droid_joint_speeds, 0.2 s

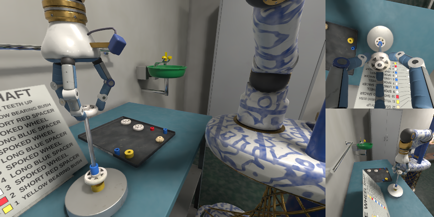R joints -84 56 -76 68 53 92 -49, 413 416 235, -1 -1 -100, 35 94 -2, 42, tips 0 -29 146, 25 14 146, -26 15 146. Torso joints 536. Base. Camera 147 603 338, 41 -85 -34, -90 -44 1

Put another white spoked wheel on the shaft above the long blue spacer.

[0.00, 0.01, 0.01, 0.03, 0.00, -0.03, -0.01, 0.80, 0.000, 0.000, 0.000, 0.000, 0.000, 0.000, 0.000, 0.000, 0.000, 0.000, 0.000, 0.000, 0.00]
